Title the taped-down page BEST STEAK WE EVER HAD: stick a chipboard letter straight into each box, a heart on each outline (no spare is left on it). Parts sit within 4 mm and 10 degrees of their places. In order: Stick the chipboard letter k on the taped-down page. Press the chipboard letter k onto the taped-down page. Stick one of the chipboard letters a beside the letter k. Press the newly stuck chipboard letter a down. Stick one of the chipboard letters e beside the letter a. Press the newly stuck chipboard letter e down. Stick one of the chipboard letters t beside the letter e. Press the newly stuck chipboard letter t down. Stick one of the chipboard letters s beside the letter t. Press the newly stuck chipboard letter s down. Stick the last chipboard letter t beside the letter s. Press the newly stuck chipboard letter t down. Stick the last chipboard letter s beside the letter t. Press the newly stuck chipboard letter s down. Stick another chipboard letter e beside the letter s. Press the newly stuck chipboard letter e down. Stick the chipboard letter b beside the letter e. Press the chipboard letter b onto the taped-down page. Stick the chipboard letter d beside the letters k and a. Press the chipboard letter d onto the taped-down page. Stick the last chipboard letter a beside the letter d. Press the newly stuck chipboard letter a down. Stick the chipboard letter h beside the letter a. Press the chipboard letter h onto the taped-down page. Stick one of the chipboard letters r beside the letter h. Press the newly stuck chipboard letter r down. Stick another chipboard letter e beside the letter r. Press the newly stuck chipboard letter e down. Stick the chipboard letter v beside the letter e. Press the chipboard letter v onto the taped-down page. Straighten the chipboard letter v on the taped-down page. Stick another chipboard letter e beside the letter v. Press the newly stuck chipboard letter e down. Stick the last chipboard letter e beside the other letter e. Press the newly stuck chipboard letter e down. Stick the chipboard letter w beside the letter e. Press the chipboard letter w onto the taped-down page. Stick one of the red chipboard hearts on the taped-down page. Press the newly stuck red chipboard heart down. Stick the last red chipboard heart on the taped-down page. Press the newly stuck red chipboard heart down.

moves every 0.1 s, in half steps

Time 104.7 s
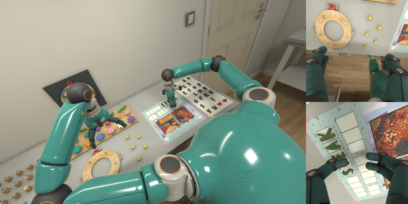C544 R506671423500600500524500403035t500473630i512525631m488525631e580616436 L434620335501600500583499556126t500575645i512426647m488426647e420597270

R601498504
R603498505501496498500
R604498503499494497500
R602500503498494499500
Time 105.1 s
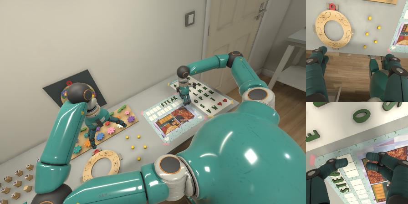C544 R528671424500600500527500404035t500473630i512525631m488525631e602614436 L434620335501600500583499556126t500575645i512426647m488426647e420597270

R602500503498494499500e607474477
R604500503
R604500503500496500500
R601500504500494500500
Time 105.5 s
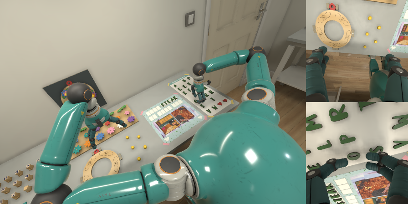C544 R551671425500600500531500405035t500473630i512525631m488525631e626608429 L434620335501600500583499556126t500575645i512426647m488426647e420596270

R599502505
R591504504498496499500
R572508502
R552510502500496500500
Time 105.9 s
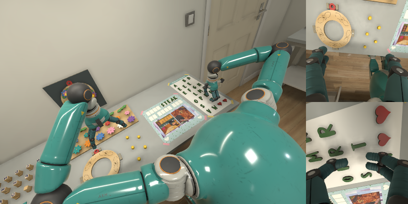C544 R570672426500600500534500406035t500473630i512525631m488525631e643601417 L434620335501600500583499556126t500575645i512426647m488426647e420596270

R528506502
hold
hold
hold
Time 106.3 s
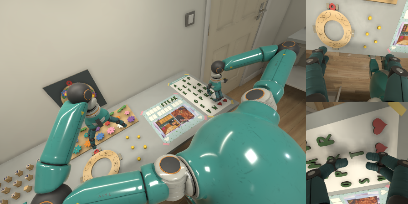C544 R574673426500600500535500406035t500473630i512525631m488525631e646599414 L434620335501600500583499556126t500575645i512426647m488426647e420596270

R500512500
R501520498
R499522497
R498516499
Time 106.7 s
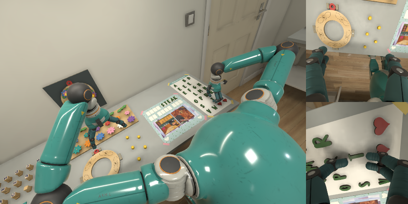C544 R574676426500600500535500406035t500473630i512525631m488525631e646600415 L434620335501600500583499556126t500575645i512426647m488426647e420596270

R499510502
R501506503501500498500
R500504500
hold
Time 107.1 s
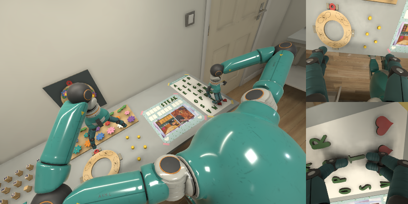C544 R574678426500600500535500406035t500473630i512525631m488525631e645601415 L434620335501600500583499556126t500575645i512426647m488426647e420596270

hold
Rt500505500i500496500m500496500
Rt500506500i500495500m500495500
Ri500495500m500495500
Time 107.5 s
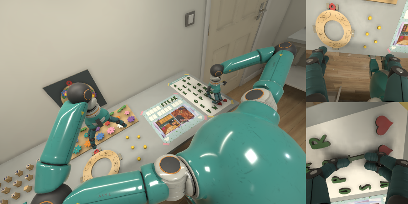C544 R573678426500600500535500406028t500477630i512522631m488522631e645601415 L434620335501600500583499556126t500575645i512426647m488426647e420596270

Rt500499500i500498500m500498500
Rt500500498i500499499m500500499
Rt500502498i500498499m500500499
Rm500499500
Rt500502500
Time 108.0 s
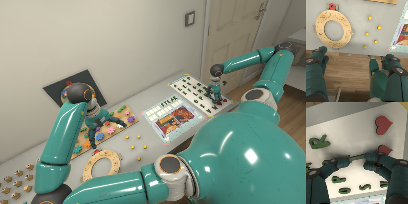C544 R573678426500600500535500406027t500476629i512522630m488520630e645601415 L434620335501600500583499556126t500575645i512426647m488426647e420596270

R500498500
R500494500
R496490500i500497500
R480486500
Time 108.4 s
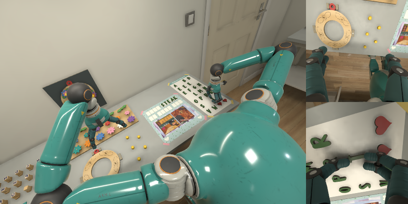C544 R573677426500600500535500406026t500477629i512522631m488520630e645601415 L434620335501600500583499556126t500575645i512426647m488426647e420596270

R461482500
R437484498
R419486498e431528554
R407490497
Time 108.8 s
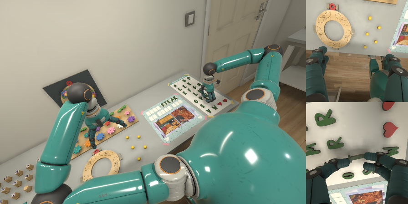C544 R561673425500600500535500406026t500477630i512522631m488520630e635605424 L434620335500600500583500556126t500575645i512426647m488426647e420597270

R401490496
R399492496
R401496496
R401498496e397518528
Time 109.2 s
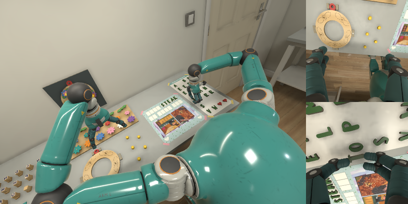C544 R539671424501600500535500406026t500477630i512522631m488520630e613612434 L434620335500600500583500556126t500575645i512426647m488426647e420597271

R401496496e397512519
R399496496e400508512
R399498496
R399500496t500502500i500496498m500499500
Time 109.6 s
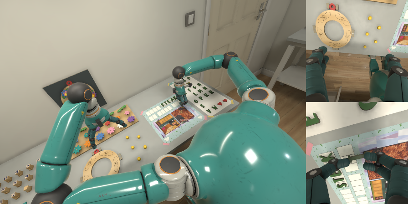C544 R517671423501600500535499406026t500477630i512522631m488520630e590614437 L434620335500600500583500556126t500575645i512426647m488426647e420597271

R401502496
R401506496
R401508496
R405510496
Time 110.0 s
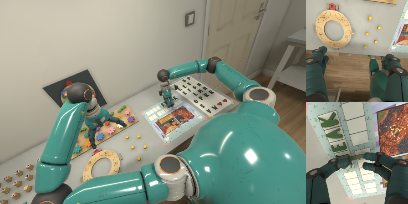C544 R495672422501600500535499406026t500477630i512521631m488519630e569617433 L434620335500600500583500556126t500575645i512426647m488426647e420597271

R414512496
R431512497t500503499
R448510498t500504498m500499499
R472506498
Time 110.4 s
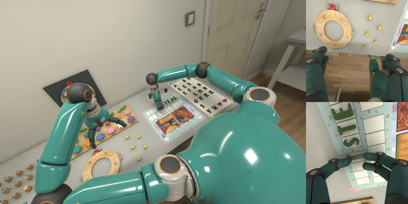C544 R480674421501600500535499406026t500477630i512521631m488519630e554618427 L434620335500600500583500556126t500575645i512426647m488426647e420597271

hold
hold
R502500501
hold
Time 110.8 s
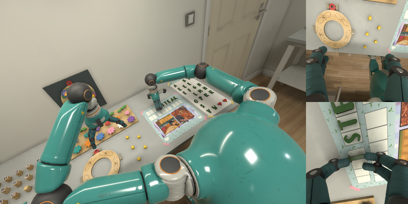C544 R479674421500600500535500406025t500477630i512522631m488518629e553618427 L434620335501600500583499556126t500575645i512426647m488426647e420597270

R500506500
R500512500
R500514500
R500510500
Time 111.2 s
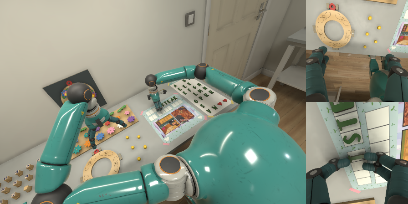C544 R479676421500600500535500406025t500477630i512522631m488518629e553619427 L434620335501600500583499556126t500575645i512426647m488426647e420597270

R500508500
Rt500502499
Rt500501500i500499500
Rt500499500i500501500m500501500
Rt500498500i500502500m500502500
Rt500496500i500504500m500504500
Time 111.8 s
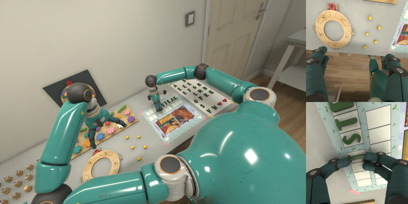C544 R479677421500600500535500406027t500476630i512522631m488519629e553620427 L434620335501600500583499556126t500575645i512426647m488426647e420597270

Rt500497500i500503500m500503500
Rt500499500i500501500m500504501
hold
R500498500
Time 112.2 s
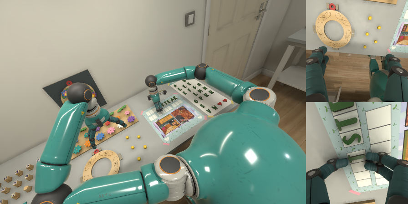C544 R479677421500600500535500406033t500474630i512525631m488523630e553620427 L434620335501600500583499556126t500575645i512426647m488426647e420597270

R500494500
R501490498
R507492490
R513496482
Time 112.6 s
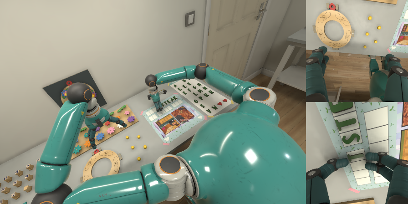C544 R479676420500600500535500406033t500474630i512525631m488523630e554619427 L434620335501600500583499556126t500575645i512426647m488426647e420597270

R515502482
R510504487
R505510494
R501514498
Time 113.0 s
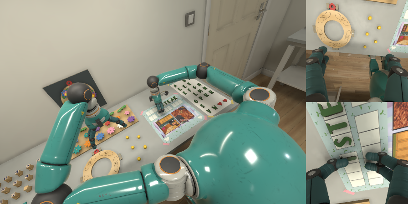C544 R482677417500600500535500406033t500474630i512525631m488523630e556620428 L434620335501600500583499556126t500575645i512426647m488426647e420597270

R500512500
Rt500500501
hold
hold
R501496498
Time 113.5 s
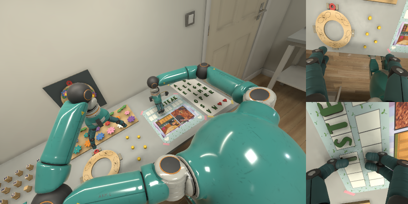C544 R481677417500600501535501406032t500475628i512525631m488523630e556620428 L434620335501600500583499556126t500575645i512426647m488426647e420597270

R503486499t500500502
R513480500
R531480499t500498500i500501499m500502500
R554482496500502500500i500501500
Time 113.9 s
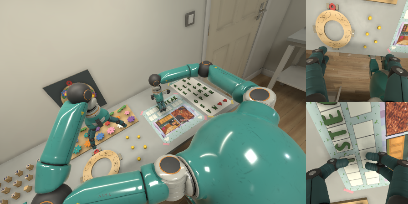C544 R486673417500600500535500406034t500474630i512525631m488524630e558618429 L434620335501600500583499556126t500575645i512426647m488426647e420597270

R572484496500504500500i500501500
R588488494500504500500
R599494495498504499500
R602498494498504499500
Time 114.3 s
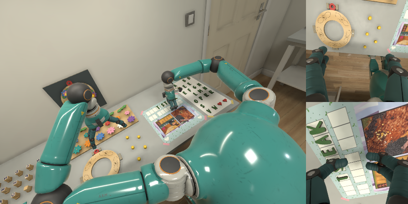C544 R506671416500600500532500405035t500473630i512526631m488525630e576617435 L434620335501600500583499556126t500575645i512426647m488426647e420597270

R602500494e593488512
R602500494499504497500e596484506
R602500494499504497500e601482500
R602500494498504499500e603482492
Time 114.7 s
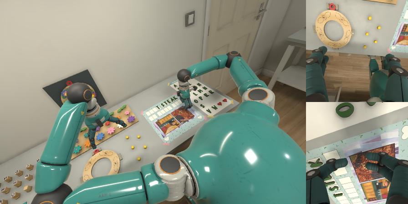C544 R528671415500600500529500404036t500473630i512526631m488525630e597614437 L434620335501600500583499556126t500575645i512426647m488426647e420597271

R600500493500504500500e600482484
R597504494
R588504494498502499500
R572508496498502499500
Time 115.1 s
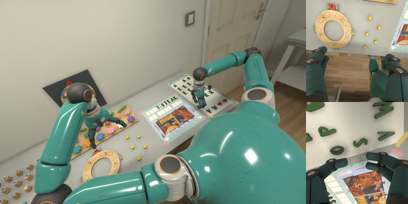C544 R548672414500600500527500404036t500473630i512526631m488525630e619610432 L434620335501600500583499556126t500575645i512426647m488426647e420597270

R552508497
R527506499501502498500
hold
hold
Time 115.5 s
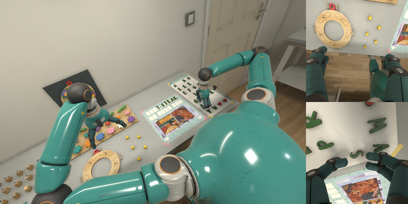C544 R553673413500600500526500404036t500473630i512526631m488525630e626608429 L434620335501600500583499556126t500575645i512426647m488426647e420597270

hold
R500510500
R500520500498498499500
R500520500
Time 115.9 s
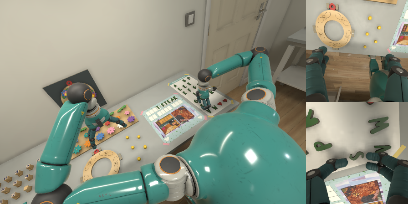C544 R553676413501600500527499404036t500473630i512526631m488525630e626609429 L434620335501600500583499556126t500575645i512426647m488426647e420597270

R498514499
R498510499
R500508500
hold
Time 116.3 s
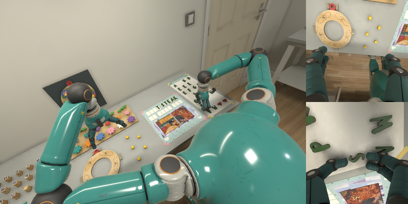C544 R553678413501600500527499404036t500473630i512526631m488525630e625610430 L434620335501600500583499556126t500575645i512426647m488426647e420597270

R500502500
Rt500506500i500496500m500496500
Ri500495500m500495500
Rt500505500i500495500
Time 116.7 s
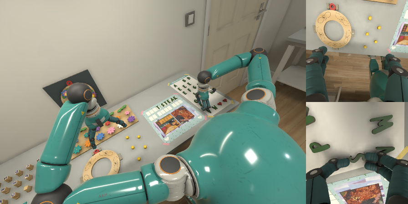C544 R553678413501600500527500404028t500477630i512522631m488522630e625611430 L434620335501600500583499556126t500575645i512426647m488426647e420597270

Rt500498500i500495500m500495500
Rt500499499i500499499m500500499
Rt500501498i500498498m500500499
Ri500499499m500501500
Rt500502500i500498500m500499501
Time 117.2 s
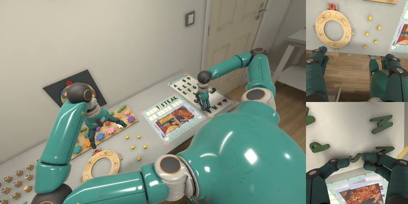C544 R553678413501600500527500404027t500477629i512521630m488520630e625611430 L434620335501600500583499556126t500575645i512426647m488426647e420597270

R500496500m500499500
R498494499
R496490500t500502499i500497499m500499500
R481486502
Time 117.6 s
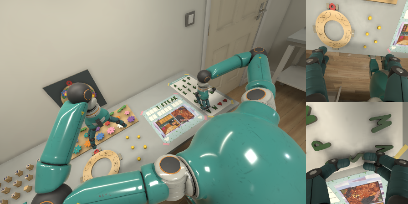C544 R552676414500600500527500404026t500477629i512521631m488519630e625610430 L434620335501600500583499556126t500575645i512426647m488426647e420597270

R463484503
R441484504
R423486505
R412488506502500501500e408512524
